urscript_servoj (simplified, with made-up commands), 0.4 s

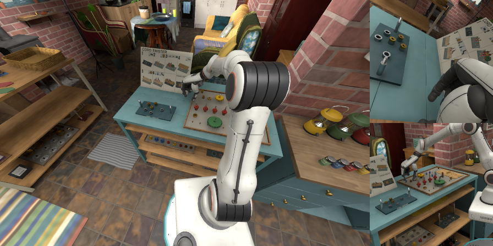R joints 7 22 94 29 56 -95, 692 50 88, 2 3 -100, 68 73 4, 24, tips 22 35 177, 22 98 178, 9 61 105, -14 57 93, -30 55 85. Torso joints 434. Base. Head -6 51. Camera 17 149 645, 62 -6 -78, -10 -100 0
servoj([0.1280, 0.3820, 1.6410, 0.5048, 0.9825, -1.6602])
rq_move(210)
set_thumb([0.022, 0.035, 0.177])
set_index([0.022, 0.098, 0.178])
set_middle([0.009, 0.061, 0.105])
set_ring([-0.014, 0.057, 0.093])
set_little([-0.030, 0.055, 0.085])
set_torso([0.434])
set_base([0.000, 0.000, 0.0000])
set_head([-0.0999, 0.8956])

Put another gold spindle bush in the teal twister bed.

servoj([0.2222, 0.5805, 1.3446, 0.4324, 1.0702, -1.6134])
rq_move(209)
set_thumb([0.022, 0.034, 0.177])
set_middle([0.009, 0.062, 0.105])
set_base([0.000, 0.000, -0.0001])
set_head([-0.1011, 0.8954])
